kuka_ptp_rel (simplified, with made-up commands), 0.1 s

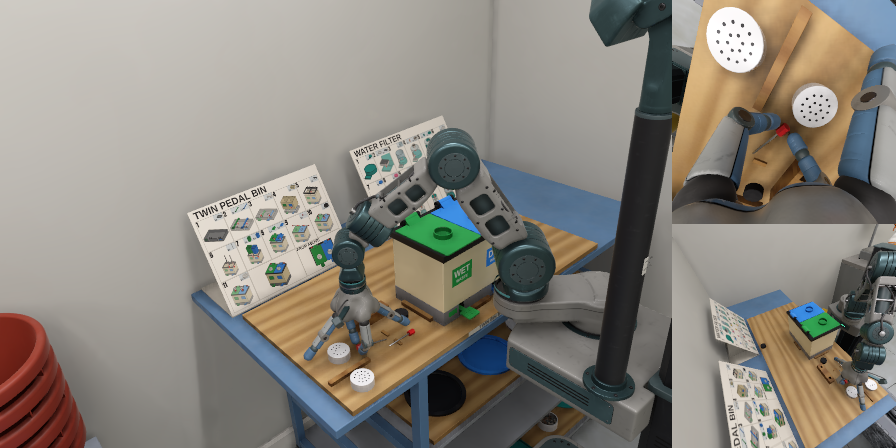R joints -48 2 25 114 0 41 62, 418 381 36, 0 0 -100, 96 -26 0, 20, tips 0 -20 158, 124 0 138, 0 20 157, -124 0 138. Torso joints 575. Base. Camera -431 1003 926, 72 -50 -48, -61 -79 -10

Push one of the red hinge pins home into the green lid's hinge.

PTP_REL {A1 -0.03, A2 -0.01, A3 0.04, A4 -0.06, A5 0.00, A6 0.04, A7 0.04}
GRIP(20.4)
